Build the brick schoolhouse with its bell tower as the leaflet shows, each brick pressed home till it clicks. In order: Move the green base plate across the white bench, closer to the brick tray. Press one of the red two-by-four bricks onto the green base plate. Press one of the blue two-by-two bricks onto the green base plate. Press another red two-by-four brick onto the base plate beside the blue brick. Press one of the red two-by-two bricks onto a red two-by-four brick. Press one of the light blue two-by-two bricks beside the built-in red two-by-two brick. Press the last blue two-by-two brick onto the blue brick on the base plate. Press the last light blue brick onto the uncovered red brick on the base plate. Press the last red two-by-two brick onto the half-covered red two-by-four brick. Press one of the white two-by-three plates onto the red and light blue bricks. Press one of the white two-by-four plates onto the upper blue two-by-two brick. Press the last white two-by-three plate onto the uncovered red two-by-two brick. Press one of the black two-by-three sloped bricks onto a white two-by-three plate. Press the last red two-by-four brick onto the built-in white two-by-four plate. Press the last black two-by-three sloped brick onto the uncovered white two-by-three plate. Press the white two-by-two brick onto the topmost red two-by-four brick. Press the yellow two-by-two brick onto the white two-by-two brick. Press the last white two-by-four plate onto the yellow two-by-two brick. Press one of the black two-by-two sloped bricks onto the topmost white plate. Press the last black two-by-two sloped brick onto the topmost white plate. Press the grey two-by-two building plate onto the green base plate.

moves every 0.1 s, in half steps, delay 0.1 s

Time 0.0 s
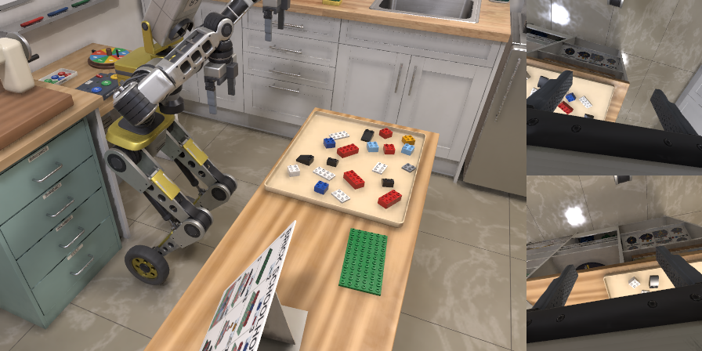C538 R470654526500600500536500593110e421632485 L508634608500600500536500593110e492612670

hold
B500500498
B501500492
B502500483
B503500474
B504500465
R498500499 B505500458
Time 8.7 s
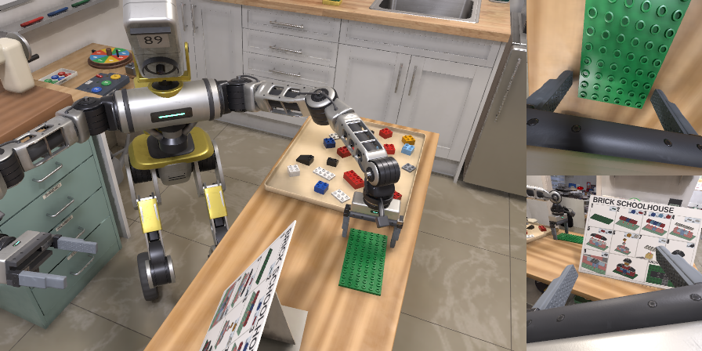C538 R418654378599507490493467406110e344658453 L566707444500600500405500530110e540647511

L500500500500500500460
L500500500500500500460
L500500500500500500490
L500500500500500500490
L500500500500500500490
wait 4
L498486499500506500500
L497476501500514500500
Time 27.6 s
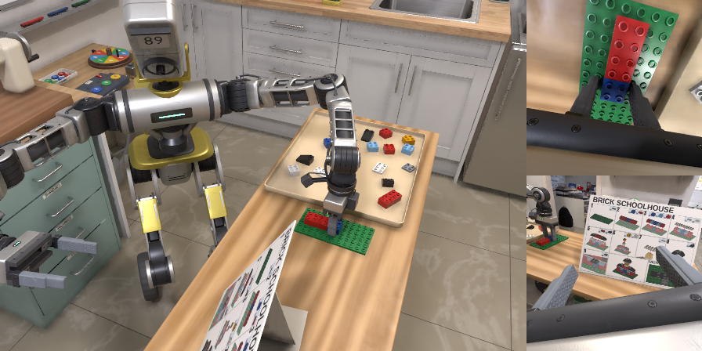C538 R418655378599507490493467406110e344658453 L546705453500600500544499590044e546643524

L500468500
L505454504498498499500
L513452510500490500500
L528460521500478500500
L547468532500466500500e509488530
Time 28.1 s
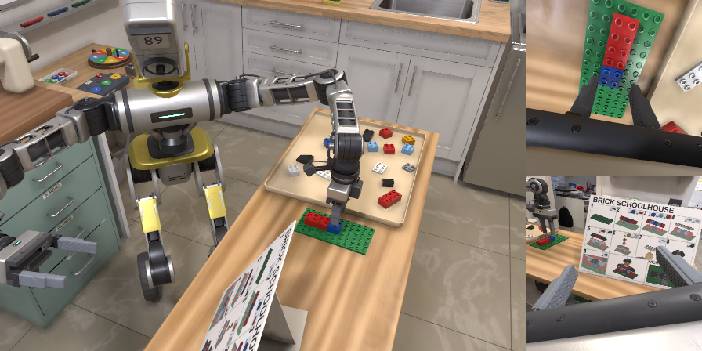C538 R418655378599507490493467406110e344658453 L549694455501600500536500593044e547640527

L564480543500454500500e512494538
L572488549500446500500e515502541
L578494551500442500500e515508541
L578496551500440500500e512508538
L577502553500440500500e512510533
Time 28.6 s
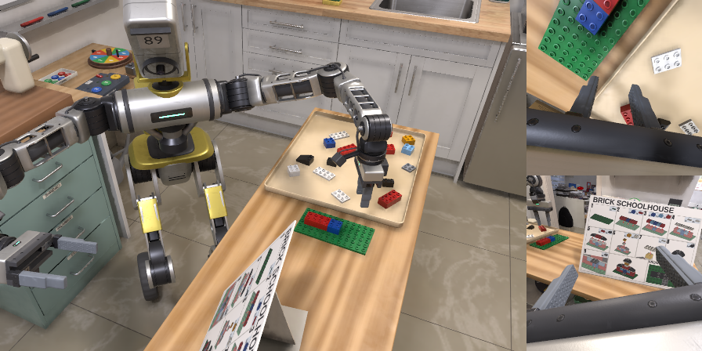C538 R418655378599507490493467406110e344658453 L568691468500600500487500599044e550640538

L578504551500442500500
L572508549500446500500
L562512542500452500500
L549516532501464498500e508520512
L532522521501478498500
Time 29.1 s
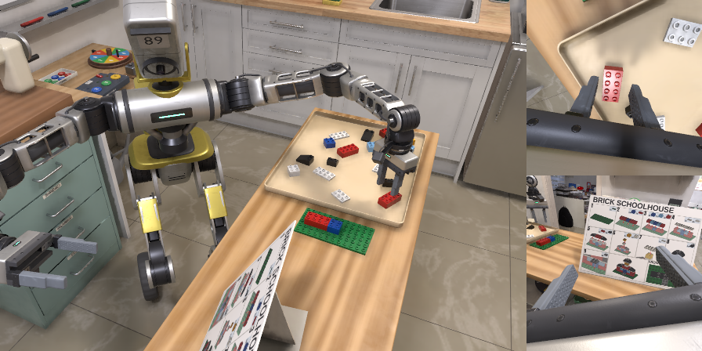C538 R418655378599507490493467406110e344658453 L586693480500600500444500583044e553644544

L517520512500488500500
L507510505
hold
hold
L499514497
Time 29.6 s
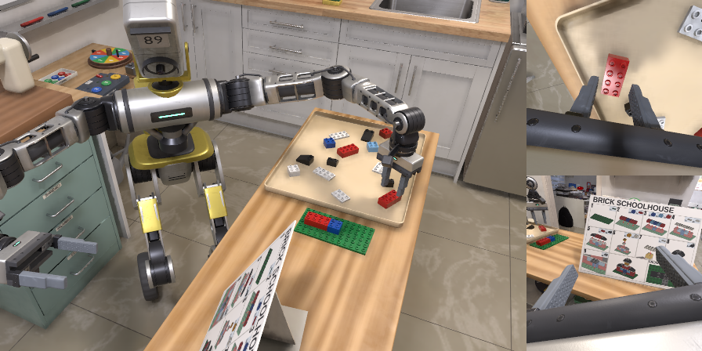C538 R418655378599507490493467406110e344658453 L588696481500600500440500580044e553646545

L499528497
L498536499
L500534500
L500526500
L500516500
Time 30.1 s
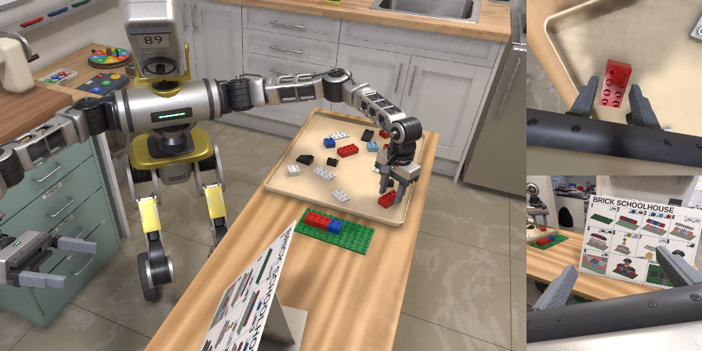C538 R418655378599507490493467406110e344658453 L588704481500600500440500580044e554648545

hold
hold
L500500500500498500460
L500500500500498500460
L500500500500500500469
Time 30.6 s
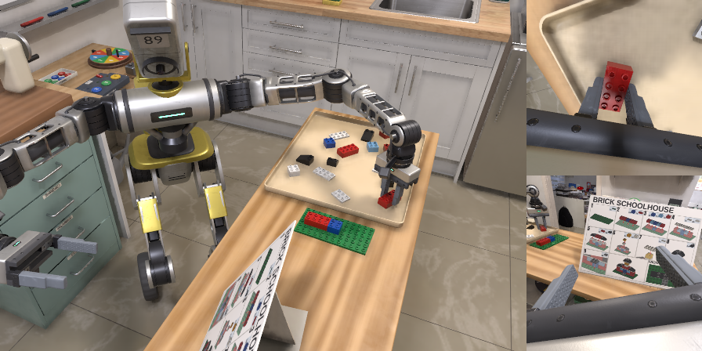C538 R418655378599507490493467406110e344658453 L588705481500600500439500579031e554649545

hold
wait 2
L497482497500502500500
L492464492500508500500
L481454479500520500500
L470454463500532500500
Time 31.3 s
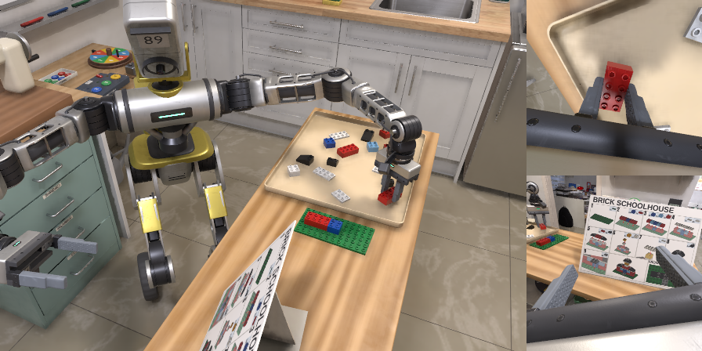C538 R418654378599507490493467406110e344658453 L586699479500600500445500584031e553647543

L457458449501546498500
L448466440501554498500
L443478436500558500500
L443486436499560502500e479480447
L445496437500560500500e477484447
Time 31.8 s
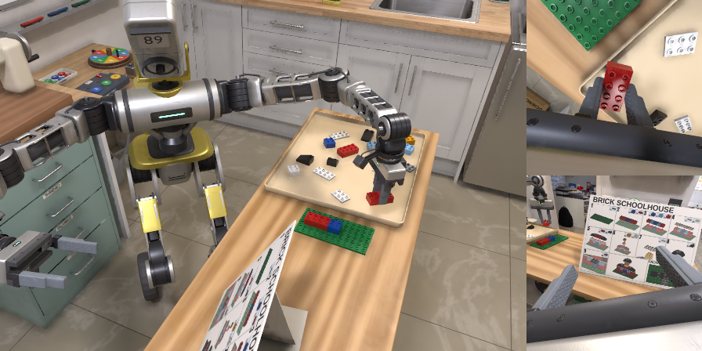C538 R418655378599507490493467406110e344658453 L572691463500600500492500600031e549642531

L445502437500558500500
L446514439500556500500
L451524446500550500500
L463534460500538500500
L474538475500524500500
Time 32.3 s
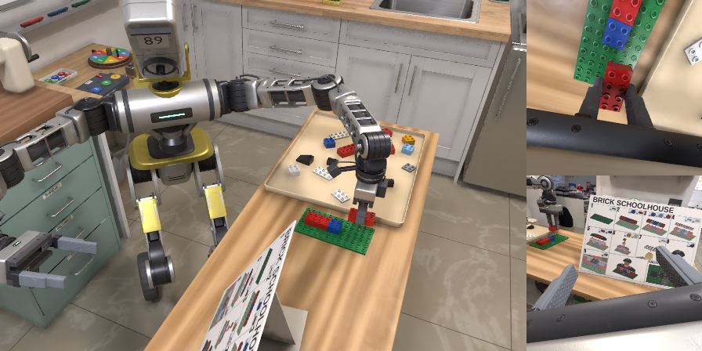C538 R418655378599507490493467406110e344658453 L559695449500600500539500592031e544643519

L485538489497512501500
L492534499
L497520501500500500500
L499508502
hold
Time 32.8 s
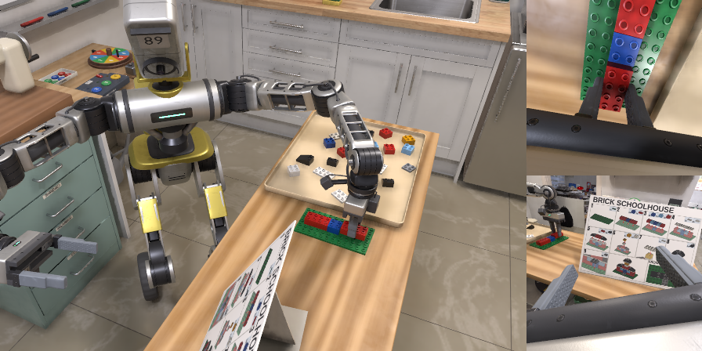C538 R418655378599507490493467406110e344658453 L557702447500600500544500590031e544645518

L502500501
hold
L499500502
L497502503
L497506501
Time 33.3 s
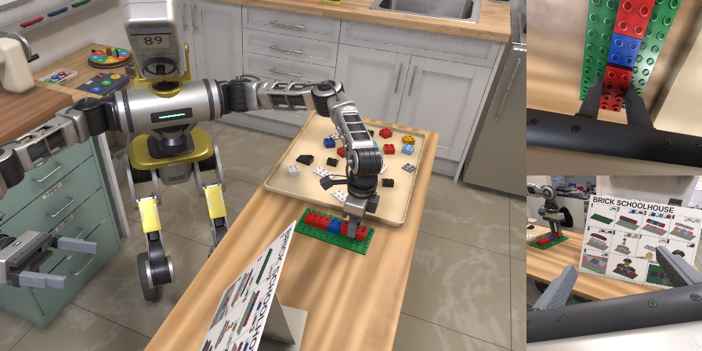C538 R418655378599507490493467406110e344658453 L556702448500600500543500590031e544645519

L497510501
L500518500
L502524501
L502526501
L502526501
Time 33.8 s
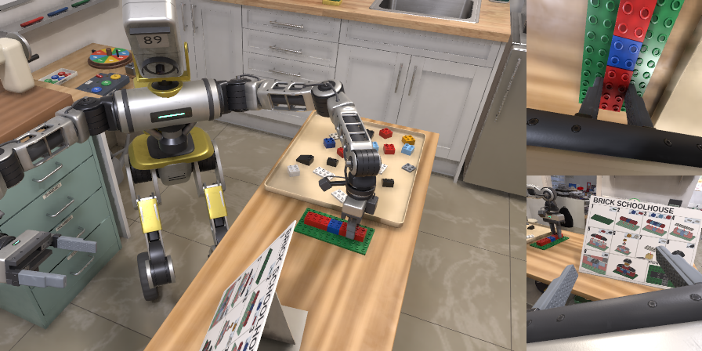C538 R418654378599507490493467406110e344658453 L556704448501600499544501590031e545646519

L502514501
L502504501
L502502501
hold
hold
hold
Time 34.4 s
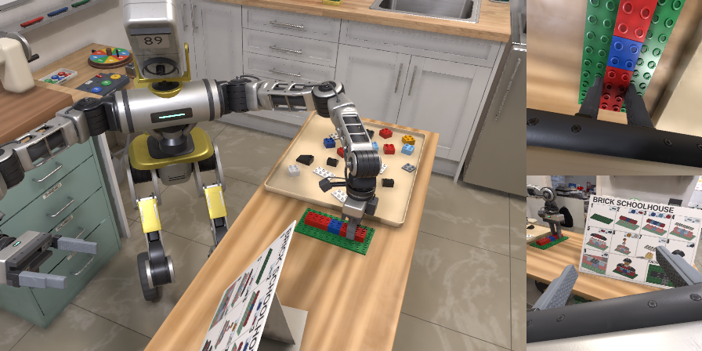C538 R418655378599507490493467406110e344658453 L556704448500600499544500590031e545646519

L499502502502500501515
L499502502502500501511
hold
hold
L500496500
L500478500
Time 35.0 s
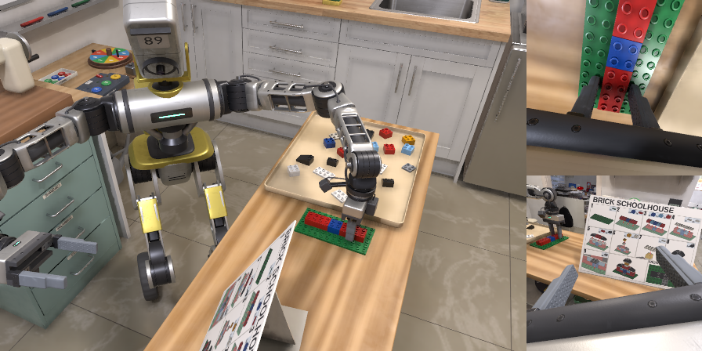C538 R418655378599507490493467406110e344658453 L556704448500600500544500590042e545646519

L500460500
L506456511500492500500
L512460527500484500500
L524468550500470500500
L534476572500458500500
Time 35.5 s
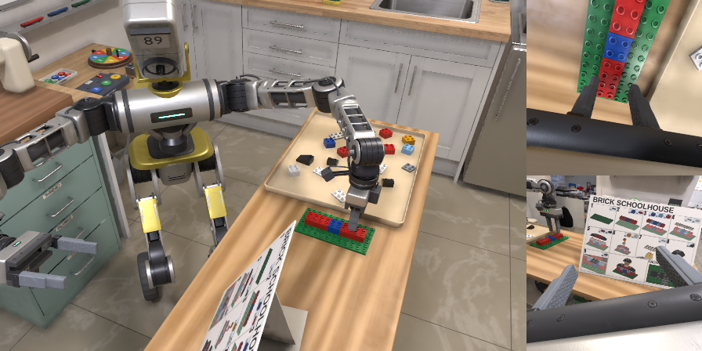C538 R418655378599507490493467406110e344658453 L558695452500600500536500593042e546642525

L542486588500448500500e530496587
L545490596500444500500
L545492596500442500500
L545496596500442500500
L545498596502442501500
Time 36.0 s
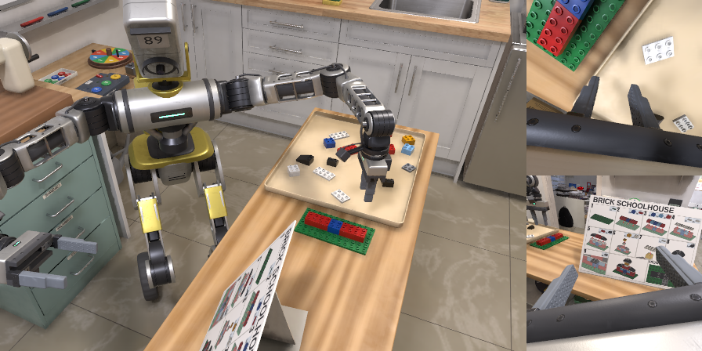C538 R418655378599507490493467406110e344658453 L570691476501600499486501599042e553645549

L546498599502442501500
L546498599500442500500
L545498596500442500500
L545500596502442501500
L545502596502440501500
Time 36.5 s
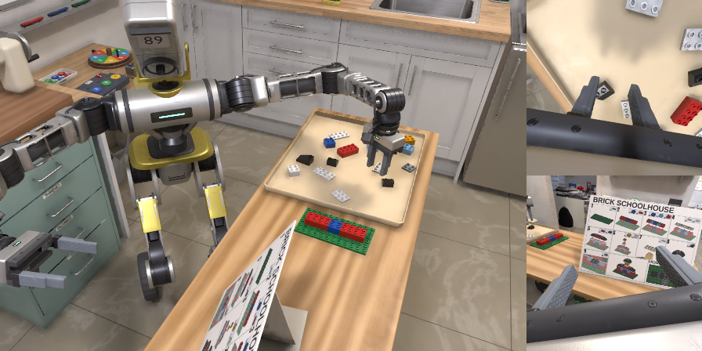C538 R418655378599507490493467406110e344658453 L582691502500600499437501578042e554656568

L547502597500442500500
L547504597500442500500
L546506599502442501500
L545506596503444499500
L541508586503448499500
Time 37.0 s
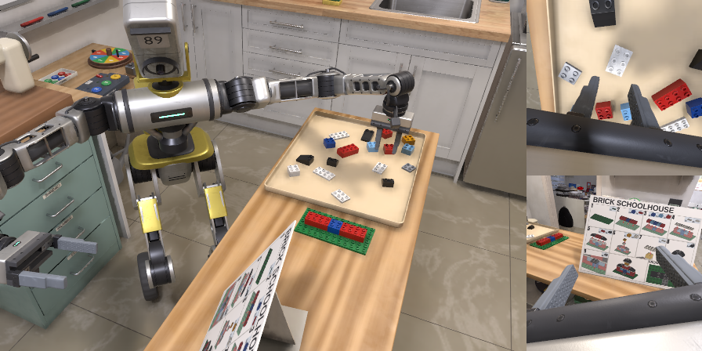C538 R418655378599507490493467406110e344658453 L595692529500600499406500533042e551667580

L535512574500456500500e489514526
L527518553500470500500e490506522
L516520533501482498500e495500515
L507512514503490499500
hold
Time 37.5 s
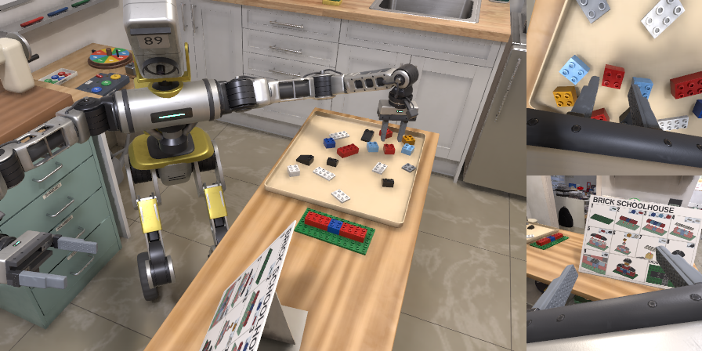C538 R418655378599507490493467406110e344658453 L602696544500600500400500503042e549669585

hold
L502514496500504500500
L502528494500506500500
L502536496
L499534497
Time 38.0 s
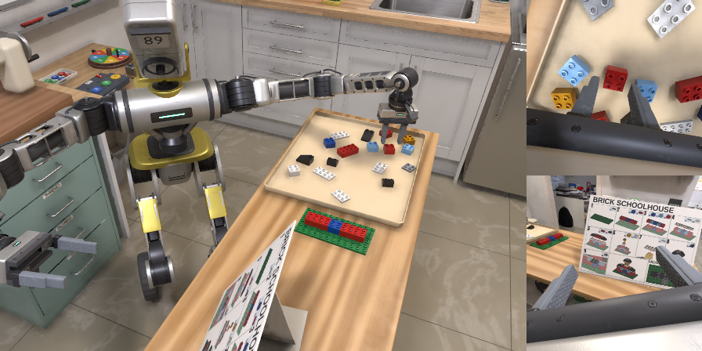C538 R418655378599507490493467406110e344658453 L602700543500600500400500504042e549669585

L498526499
L500514500
L500506500
hold
hold
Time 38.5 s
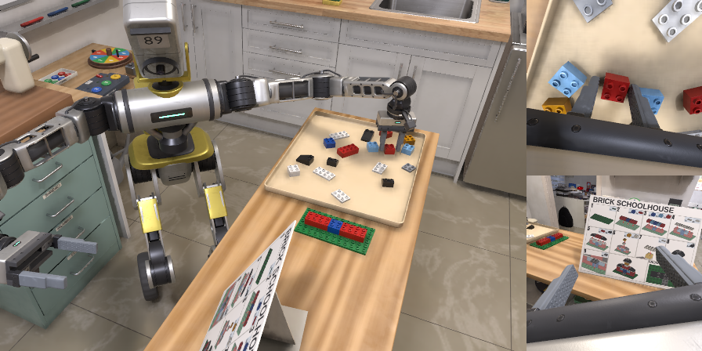C538 R418655378599507490493467406110e344658453 L602705543500600500400500504042e548670586

L500500500500500500460
L500500500500500500460
L500500500500500500469
hold
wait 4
L499482497
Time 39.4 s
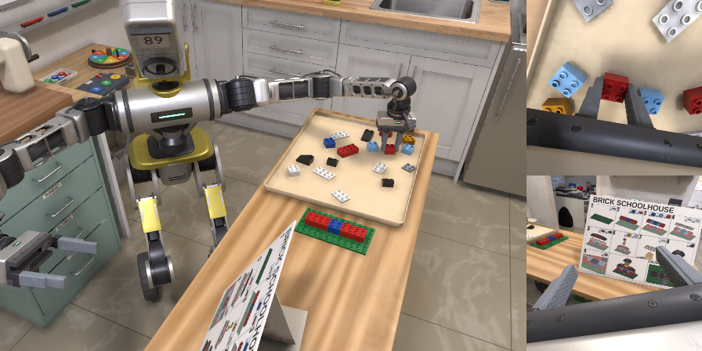C538 R418655378599507490493467406110e344658453 L602705543500600500400500504031e548670586

L493462491500496500500
L477452473500490500500
L459454454500482500500
L444458434500474500500
L431464418500468500500
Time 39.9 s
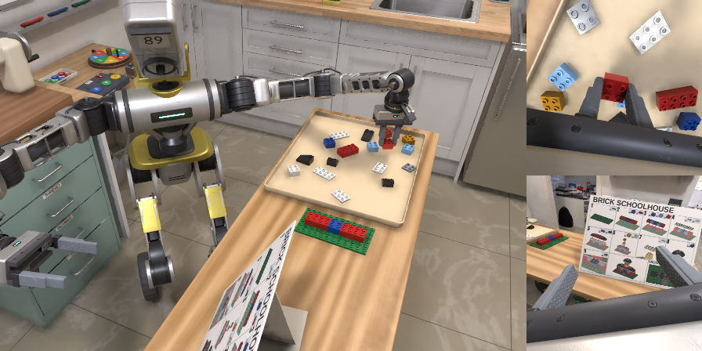C538 R418655378599507490493467406110e344658453 L594694534501600500400501491031e550667583

L424472410500464500500
L423478407499462502500
L423484407499462502500
L423490407499464502500
L423494407497462501500
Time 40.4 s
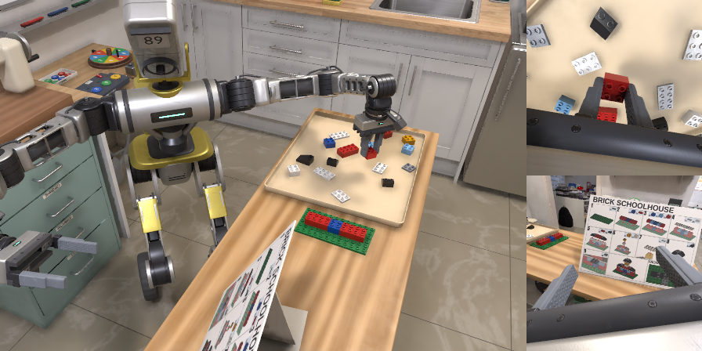C538 R418655378599507490493467406110e344658453 L573688509501600501409501459031e553660573

L421496407497462501500e508462442
L421500407499462502500e506458435
L423502406500462500500e502456425
L423508406500462500500e498462420
L423510407497462501500e492464418
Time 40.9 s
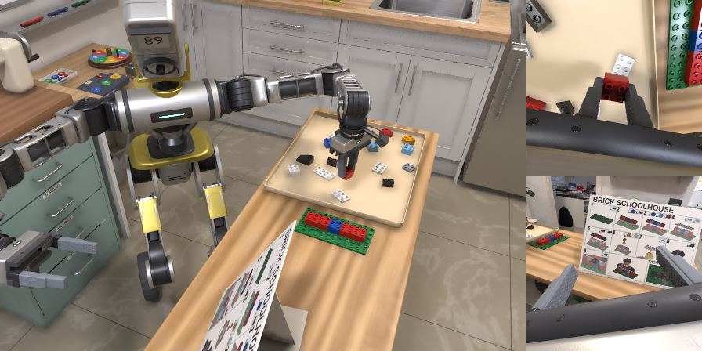C538 R418655378599507490493467406110e344658453 L552688484501600501429501430031e555649554

L422516409497464501500
L427520412498464499500
L436524422500470500500
L448526438499476502500
L467528460497484501500
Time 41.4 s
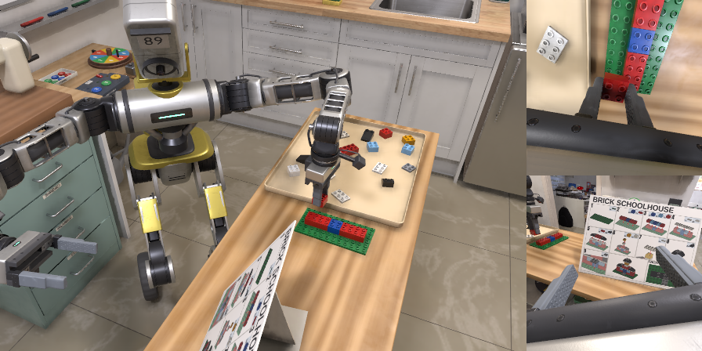C538 R418655378599507490493467406110e344658453 L534694463500600501452501412031e550644532

L484526478497490501500
L495516491
hold
hold
hold
L501500498
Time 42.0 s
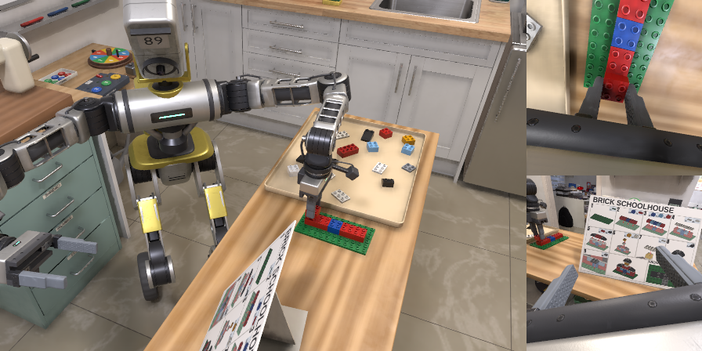C538 R418655378599507490493467406110e344658453 L532697460500600500456500410031e549645530

L503502499501500498500
L503506499
L500508500
L500514500
L500520500
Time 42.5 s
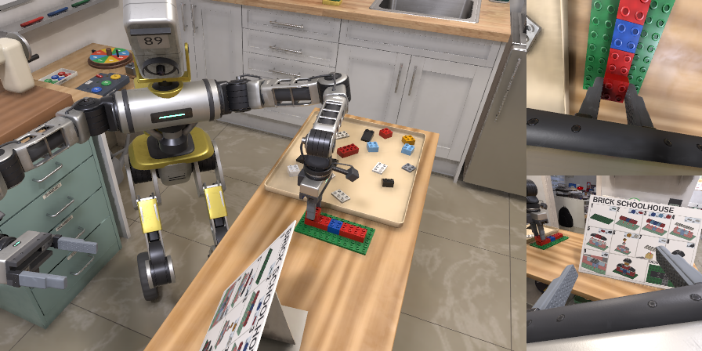C538 R418654378599507490493467406110e344658453 L532698460501600500456500410031e549645530

L500524500
hold
L499518502
L499510502
L499508502
hold
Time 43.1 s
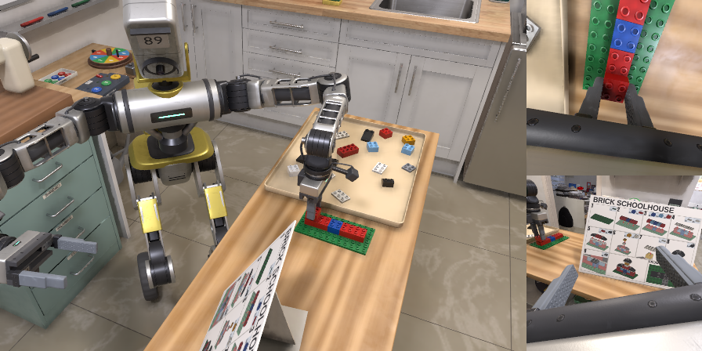C538 R418655378599507490493467406110e344659453 L532698460501600499456500410031e549645530

hold
hold
L500500500
L500494500
hold
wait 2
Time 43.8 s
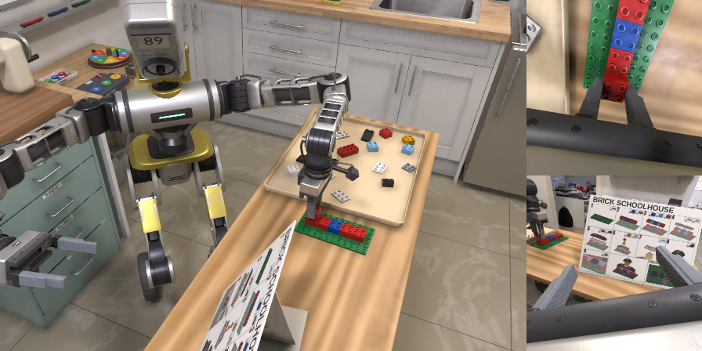C538 R418654378599507490493467406110e344658453 L532698460501600500456500410031e549645530

hold
L500500500501502503500
L500504500
L500508500
L500516500
L500520500
L502522501
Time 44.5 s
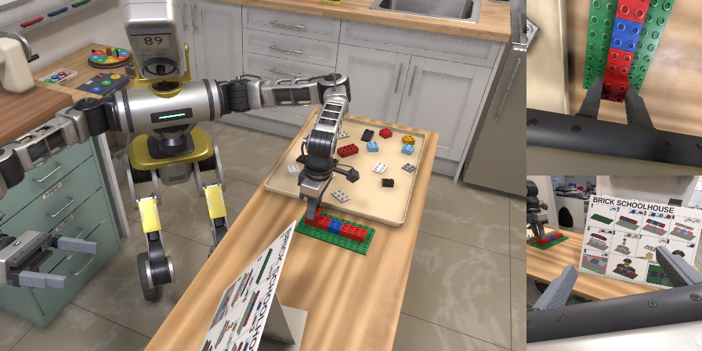C538 R418654378599507490493467406110e344658453 L532699460500600500456500410031e549646529

L502518501500500500500
L502510501
L500502500
L500500500
hold
